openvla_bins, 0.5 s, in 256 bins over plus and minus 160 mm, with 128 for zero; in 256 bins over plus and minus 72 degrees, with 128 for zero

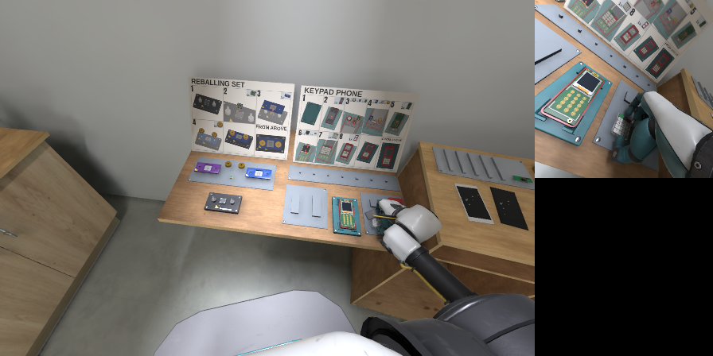R 373 150 764, 0 63 78, 20 -76 61, 26, tips 16 18 107, 16 75 107, 6 43 74, -10 41 66, -22 39 60. Base. Camera 701, 0 -63 -78

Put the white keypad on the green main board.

128 130 131 128 128 128 71 128 128 128 128 128 128 128 128 128 128 128 128 128 128 128 128 128 128
